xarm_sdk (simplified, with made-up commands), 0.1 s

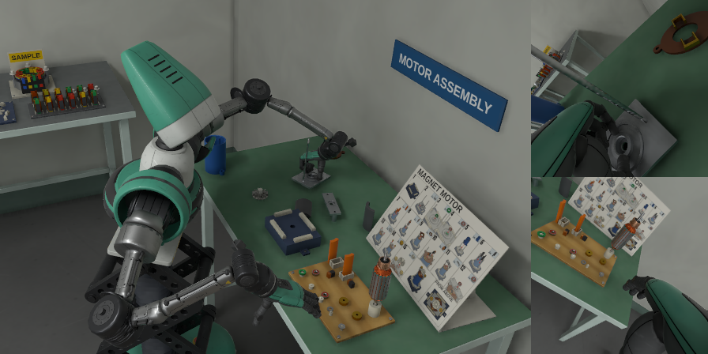R 409 -410 169, 1 1 -100, 90 43 1, 96, tips 16 -23 118, 21 116 118, 4 117 119, -12 117 116, -28 113 96. L 465 448 14, -11 -9 -99, 68 -74 -1, 18, tips 17 -23 107, 17 -68 108, 6 -44 67, -10 -42 60, -22 -41 54. Base. Camera 414 -1354 1161, -6 84 -54, 100 9 3
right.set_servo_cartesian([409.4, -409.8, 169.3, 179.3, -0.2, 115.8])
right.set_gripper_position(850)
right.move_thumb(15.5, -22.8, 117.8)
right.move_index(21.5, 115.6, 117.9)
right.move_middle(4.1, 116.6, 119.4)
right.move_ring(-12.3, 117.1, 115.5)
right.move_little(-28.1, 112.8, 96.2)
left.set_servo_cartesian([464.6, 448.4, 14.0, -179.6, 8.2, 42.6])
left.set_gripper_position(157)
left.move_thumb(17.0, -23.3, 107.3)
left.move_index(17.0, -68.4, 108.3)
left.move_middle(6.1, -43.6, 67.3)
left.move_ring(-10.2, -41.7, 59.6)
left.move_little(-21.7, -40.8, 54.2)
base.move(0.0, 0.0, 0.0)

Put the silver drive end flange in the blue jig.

right.set_servo_cartesian([409.2, -410.1, 169.0, 179.3, -0.2, 115.8])
right.move_thumb(15.4, -22.8, 117.8)
right.move_index(21.5, 115.8, 117.9)
right.move_middle(4.2, 116.7, 119.3)
right.move_ring(-12.3, 116.7, 115.0)
right.move_little(-28.6, 113.7, 95.6)
left.set_servo_cartesian([465.2, 448.2, 17.6, -179.6, 8.1, 42.6])
left.set_gripper_position(28)
left.move_thumb(18.0, -37.3, 101.3)
left.move_index(20.0, -54.5, 101.3)
left.move_middle(6.1, -44.6, 66.3)
left.move_ring(-10.2, -41.7, 58.6)
left.move_little(-20.8, -40.3, 53.7)
